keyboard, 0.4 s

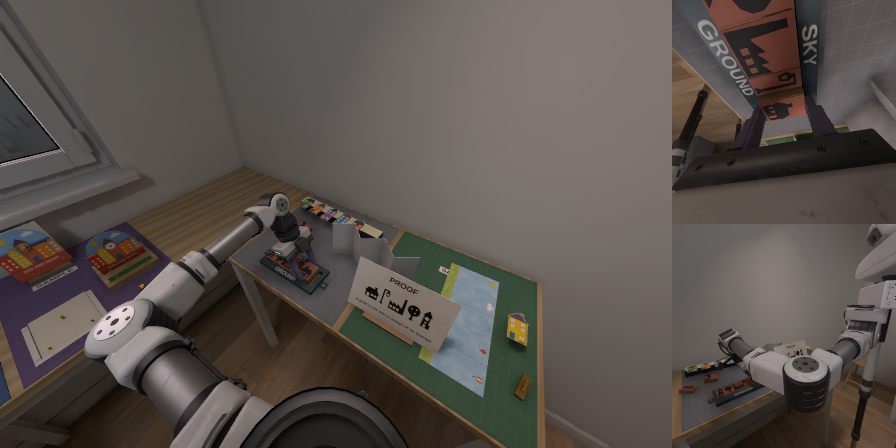R -91 553 435, 33 92 -21, 56 -1 83, 55. Base. Camera 594, 0 65 76, 100 0 0

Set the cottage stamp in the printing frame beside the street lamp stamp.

> a3 f8 w2 x10
